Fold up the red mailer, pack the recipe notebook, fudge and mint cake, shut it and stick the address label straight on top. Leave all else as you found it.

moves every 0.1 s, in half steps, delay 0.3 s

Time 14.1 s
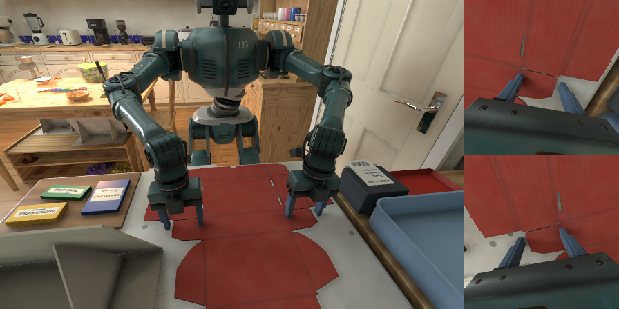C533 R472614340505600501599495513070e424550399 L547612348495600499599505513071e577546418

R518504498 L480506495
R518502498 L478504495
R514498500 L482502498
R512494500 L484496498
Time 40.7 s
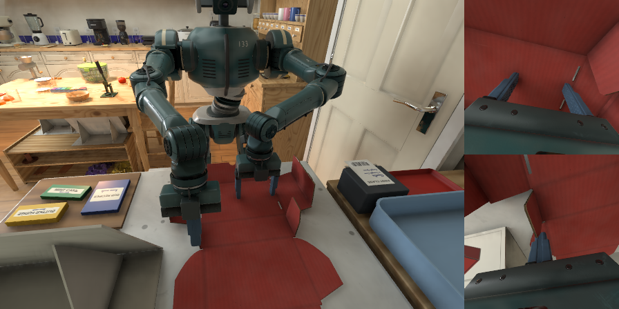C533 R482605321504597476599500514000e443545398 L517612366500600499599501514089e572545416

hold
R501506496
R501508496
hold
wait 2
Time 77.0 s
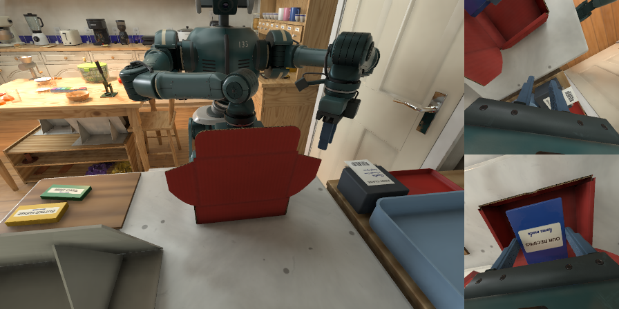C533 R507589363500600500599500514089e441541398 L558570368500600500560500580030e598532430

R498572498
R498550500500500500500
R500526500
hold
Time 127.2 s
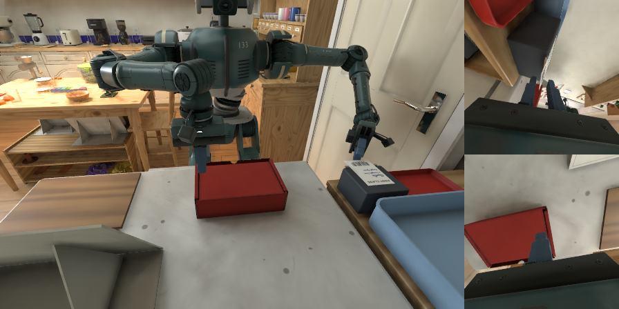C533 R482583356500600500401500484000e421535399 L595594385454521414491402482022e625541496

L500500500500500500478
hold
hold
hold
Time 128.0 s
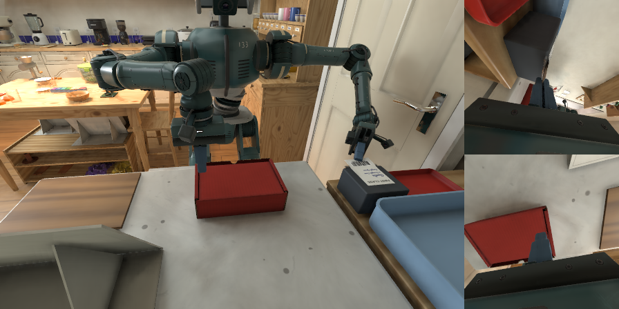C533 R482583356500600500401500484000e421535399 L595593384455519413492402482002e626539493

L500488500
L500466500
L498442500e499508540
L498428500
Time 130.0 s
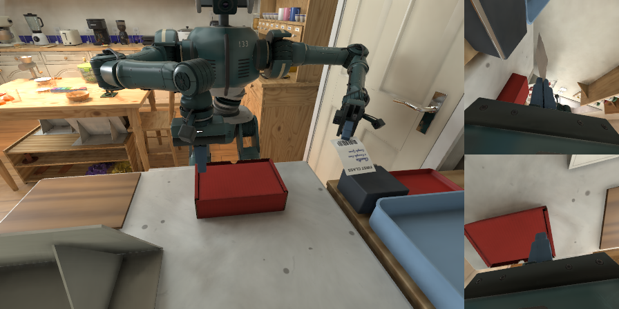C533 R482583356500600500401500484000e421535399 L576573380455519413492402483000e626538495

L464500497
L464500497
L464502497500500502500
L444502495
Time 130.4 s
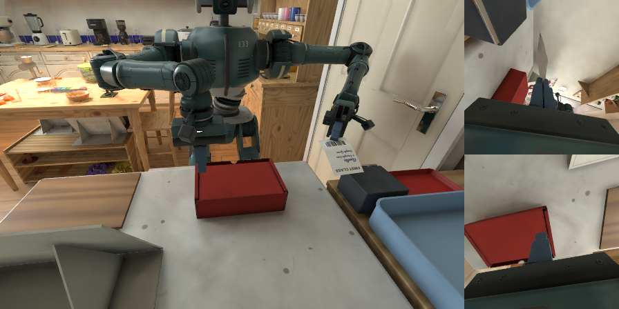C533 R482583356500600500401500484000e421535399 L568574379454519413493402483000e626537490

Re500500498 L416502495498500504500e494508437
L398502493e487510416
L396506495499500504500
L394502492
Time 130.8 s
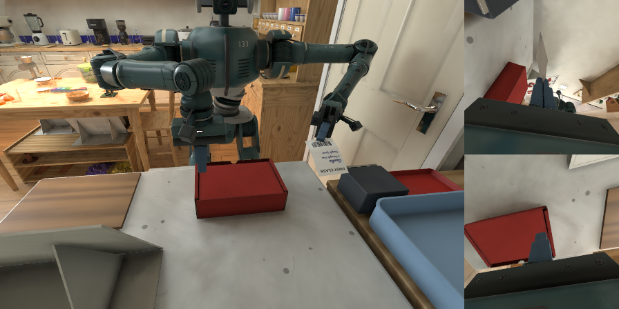C533 R482583356500600500401500484000e421535399 L554574378453517413494401484000e625535479

L394504494499500504500
L394502492499500504500
L394502494498500504500
L396512495498500504500
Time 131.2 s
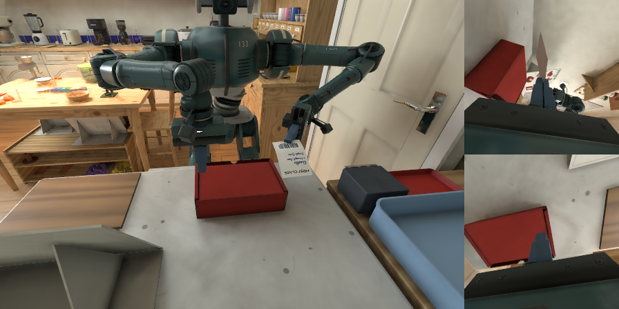C533 R482583356500600500401500484000e421534399 L531575377453515413497401484000e618534455

L400524495
L416544497500500502500
L439566502
L463568503
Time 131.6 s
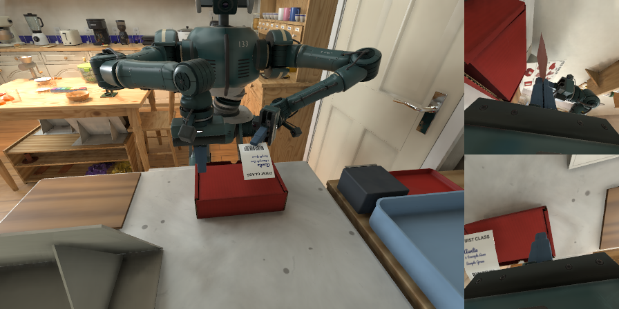C533 R482583356500600500401500484000e421534399 L511577376453513413499401486000e606536438

L477554503
L488534502
L496514501500502500500
hold
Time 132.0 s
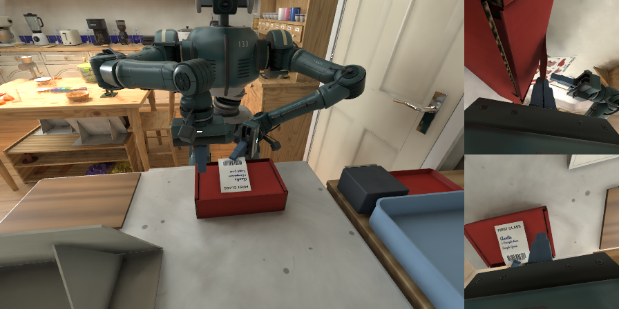C533 R482583356500600500401500484000e421534399 L499590376453512413500401486000e591549426

L500500500
hold
R524506501 L498500500500498500500
R562516502500502500500 L498500502500494500500
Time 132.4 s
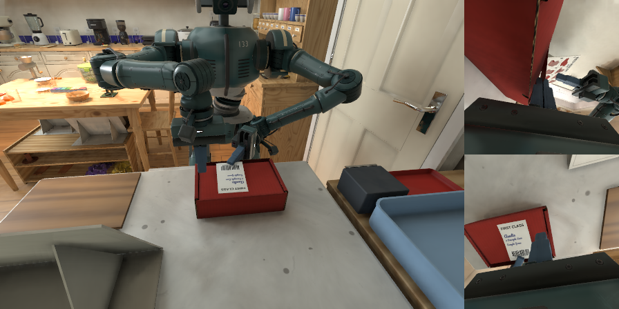C533 R482583356500600500401500484000e421534399 L498592376452512413500401486000e591550426

R585528501
R587540501500502500500
R560548502
R526550501
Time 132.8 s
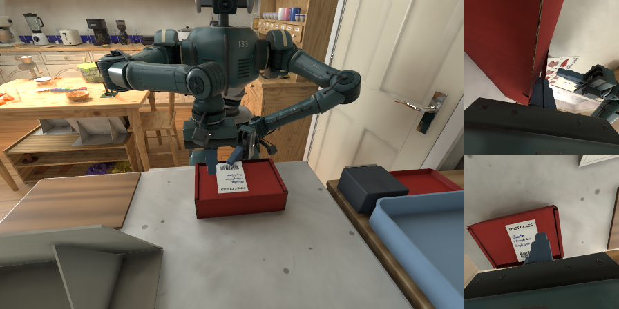C533 R493586356500600500401500485000e431536398 L498592376454512412501401486000e589551426

R504542499
R498534500
R500522500
L500500500500500500514
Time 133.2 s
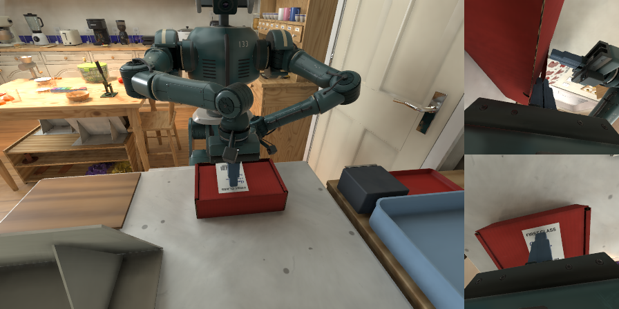C533 R501596356499600500401500486000e438541398 L497592376454512412501401486000e589551426

L500500500500500500509
L500494500
L503494506
L508494517
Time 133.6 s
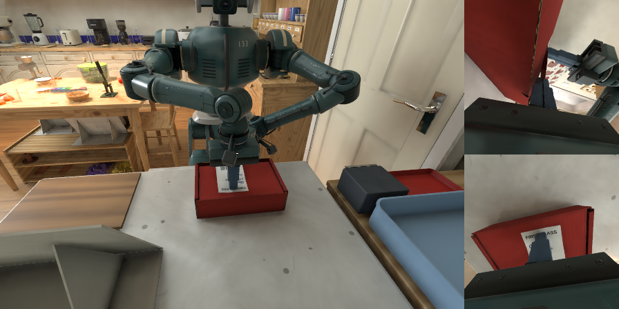C533 R501597356500600499401500486000e438541398 L498592376454512412501401486005e589551426

L514496530
L518496531500500500506
R500506502 L534492516502506498500
R499486504 L557482493503520494511
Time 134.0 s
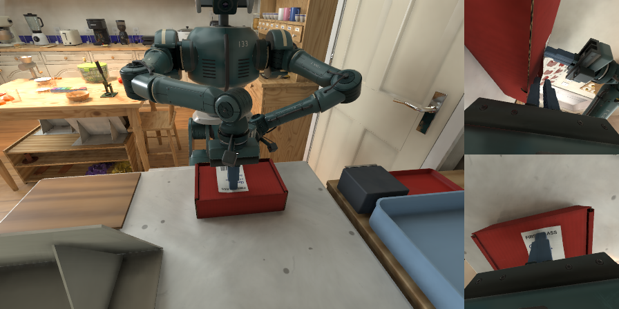C533 R501597356500600499401500486000e438541398 L499591379454512412501401486008e591551426

R497480524 L577474478503530492500
R491486553 L584470476505536493507
R491502553 L569478483505530493500
R494510528 L546488488503518494500
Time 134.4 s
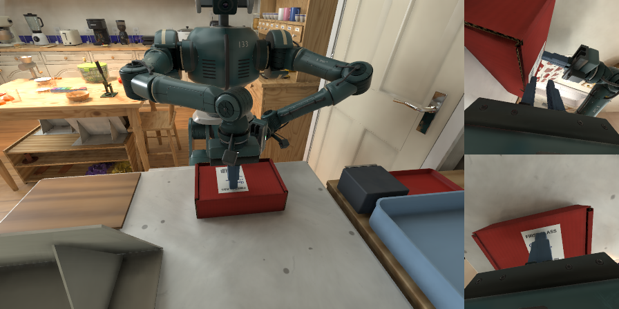C533 R501595358500600500401500486000e437540398 L511587380444515419495401485021e605542437

R499512506 L525494493502510496500
R500510500 L519494494501508496500
R500510502 L519492494500508498500
R500510502 L519494494502508498500
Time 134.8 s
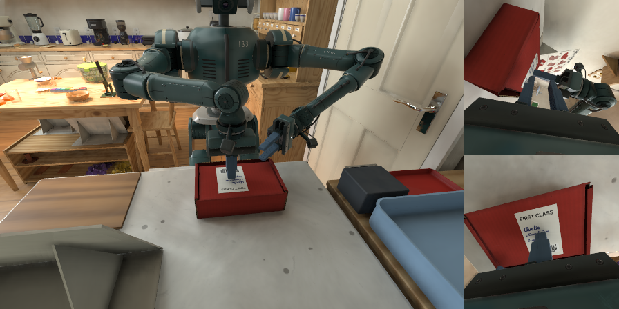C533 R500596365500600500401500486000e432540398 L521584377433519428489402484028e614537449

R500512500 L519494494500508498500
R500514500 L517492496500510500500
R500518502 L523496495502508498506
Re502508500 L528498489501506496500e506494513
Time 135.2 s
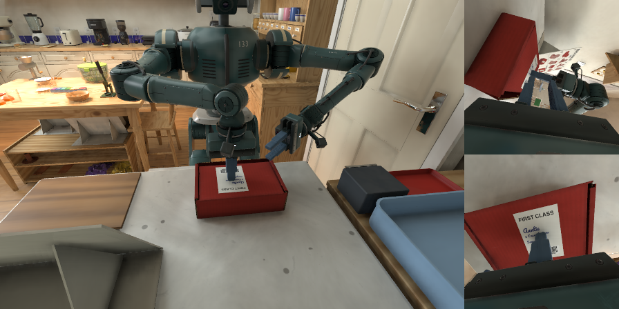C533 R500597366500600500401500486000e432541398 L526582376429522433485402484028e618539456

L526494489501508496500e501458496
Re502510500 L523494493502512498500e496442487
L525494493502512498500e493446489
L525494493502510498500
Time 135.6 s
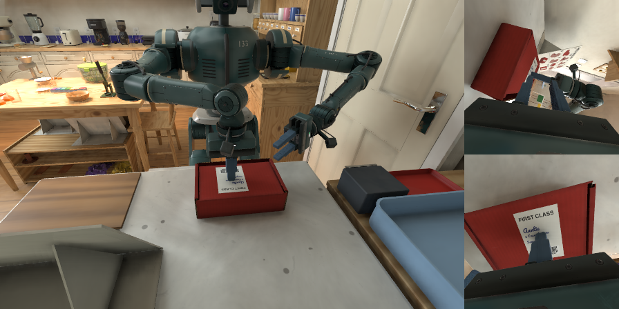C533 R500597366500600499401500486000e431541398 L530581375426523436483403485034e620541460

L525494493502510496500
L525494491502510496506
R500504502 L542488487502516496500e491462493
R499486506 L565482482505524495500e489466491
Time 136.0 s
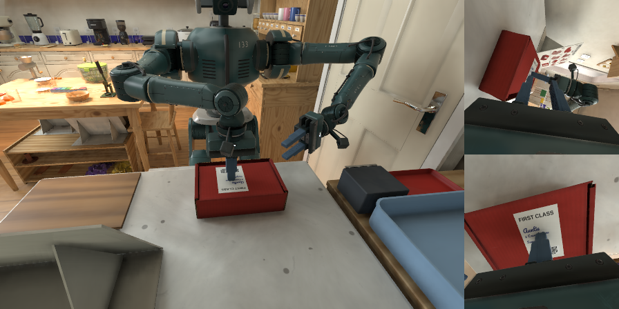C533 R500597366500600499401500486000e431542398 L537579374422526444479403485034e618527457

R496480528 L556486487505522493500e491478491
R491488555
R491514551 L502500500
R497534526
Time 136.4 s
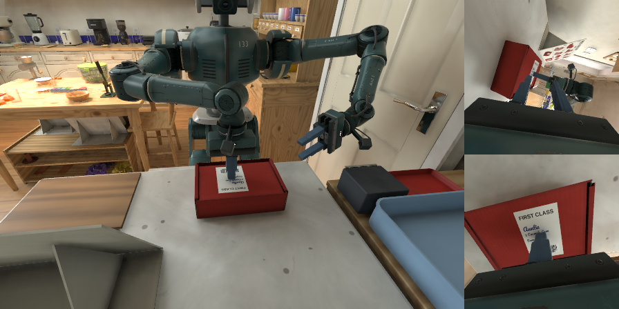C533 R500595367500600500401500486000e431541398 L547576371416530454474404486040e616522456

R501530508
R500520502
hold
hold
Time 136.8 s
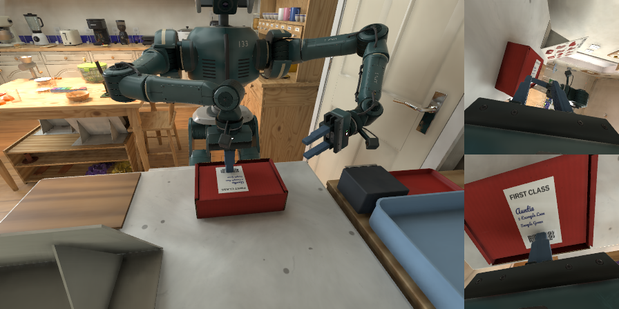C533 R499597375500600499401500486000e427542398 L548576371415531457472405486040e616521455

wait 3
L501502496
hold
hold
R500484502
R498450502504500501514
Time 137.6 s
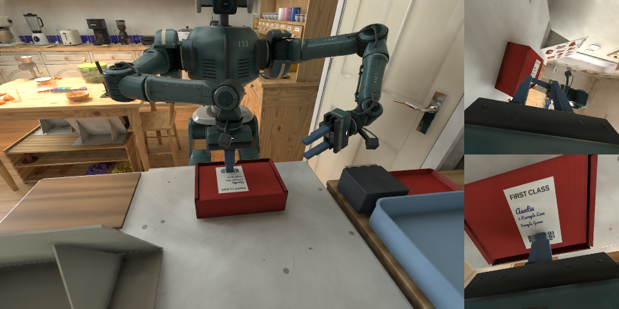C533 R499597375500600499401500486000e426542398 L548576371415531456473405486040e616521455

R484422496500500500507
R463422493500500500513
R439438486
R422456482502500500517
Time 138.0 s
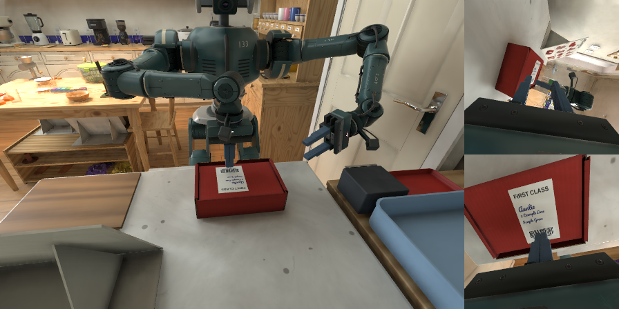C533 R498591375500600500401500486003e426540398 L548576370415531456473405486040e616521455

R414468481500500500500
R410474480500500500510 L500500500
R410476480
R412474481500500500509
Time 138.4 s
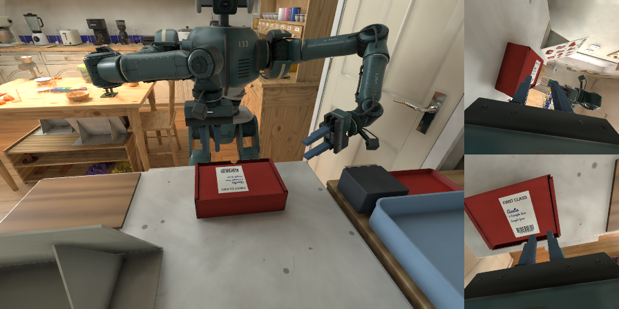C533 R484578372500600500401500486022e417534400 L548576370415531457473405486040e616521455

R418476481
R426480482
R455488490
hold
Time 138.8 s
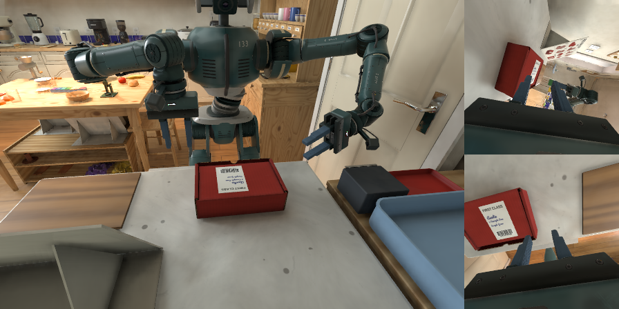C533 R463572367501600500401501486040e399532406 L548576370415531457473405486040e616521455

hold
hold
hold
hold
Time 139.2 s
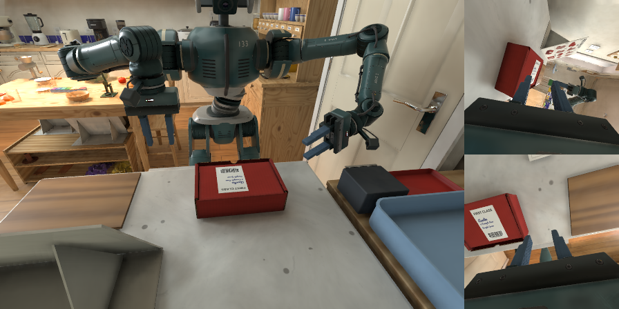C533 R457570366501600500401501486040e396531408 L548576370415531456473405486040e616521455

hold
hold
hold
hold
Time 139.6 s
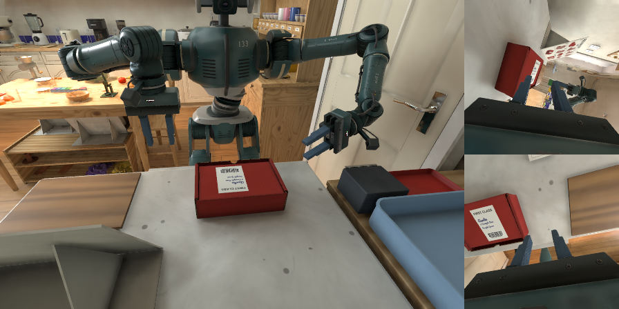C533 R457570366500600500401500486040e396531408 L548576370415531456473405486040e616521455

hold
hold
hold
hold
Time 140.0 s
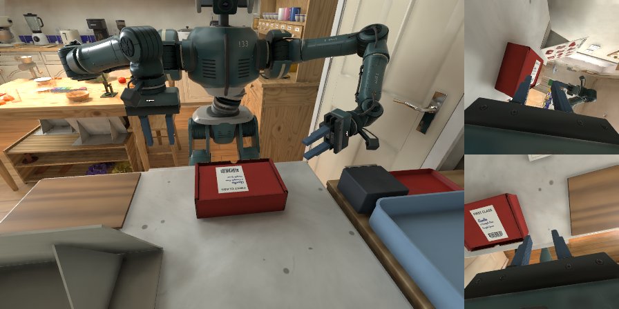C533 R457570366500600500401500486040e396531408 L548576370415531456473405486040e616521455

done
